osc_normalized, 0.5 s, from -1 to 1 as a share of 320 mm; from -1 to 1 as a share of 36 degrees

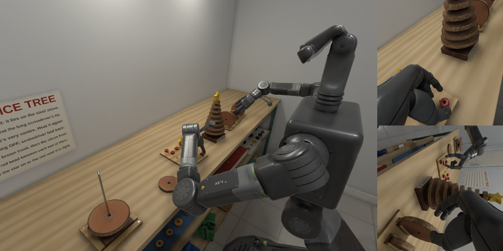R 461 -457 141, 67 4 -74, -6 100 0, 28, tips 15 25 124, 24 68 125, 6 69 125, -10 40 66, -22 39 60. L 471 -67 57, -27 -31 -91, -76 65 0, 20, tips 15 -22 125, 15 -71 126, 6 -44 74, -10 -40 66, -21 -39 60. Base. Camera 26 680 646, 52 -72 -46, -80 -59 2

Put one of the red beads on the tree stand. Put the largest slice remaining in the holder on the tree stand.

[0.063, 0.000, -0.078, 0.000, 0.000, 0.000, 0.48, 0.000, 0.010, 0.000, 0.000, -0.010, 0.000, 0.000, -0.006, 0.000, 0.000, 0.000, 0.000, 0.000, 0.000, 0.000, 0.004, 0.002, -0.078, -0.016, -0.001, 0.013, 0.67, 0.000, -0.016, 0.000, 0.000, 0.009, 0.000, 0.000, 0.000, 0.000, 0.000, 0.000, 0.000, 0.000, 0.000, 0.000, 0.000, 0.000, 0.000]
